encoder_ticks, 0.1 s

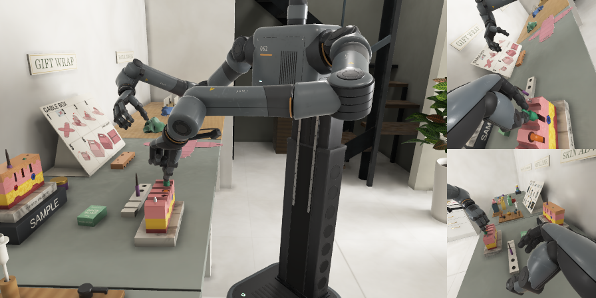R joints 6 47 14 101 98 -85 2, 502 -321 224, -28 66 -70, 92 39 0, 61, tips 17 8 124, 27 85 125, 6 85 125, -16 86 121. L joints 55 49 -60 96 100 -51 -53, 570 31 142, 11 -14 -98, 7 99 -13, 0, tips 16 -38 123, 24 -57 124, 6 -44 68, -13 -41 61. Torso joints 770. Base. Camera 924 773 471, -57 -77 -30, -80 59 1
2111,2581,2211,3195,3164,1079,2065,61,17,8,124,27,85,125,6,85,125,-16,86,121,2671,2605,1361,3137,3190,1473,1443,0,16,-38,123,24,-57,124,6,-44,68,-13,-41,61,770,0,0,2048

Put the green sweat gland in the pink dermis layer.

2111,2581,2211,3195,3164,1079,2065,61,17,8,124,27,85,125,6,86,125,-16,86,121,2661,2597,1357,3126,3185,1480,1432,0,17,-43,122,24,-52,123,6,-44,69,-13,-41,61,770,0,0,2048
